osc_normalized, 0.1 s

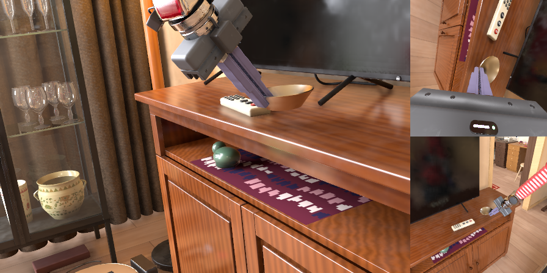R 110 -604 862, 10 -62 -77, 11 -77 63, 3. Camera -525 -195 1003, 88 -41 -25, -45 -89 -11

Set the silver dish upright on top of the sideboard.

[0.006, -0.082, -0.013, 0.014, 0.003, -0.006, 0.99]
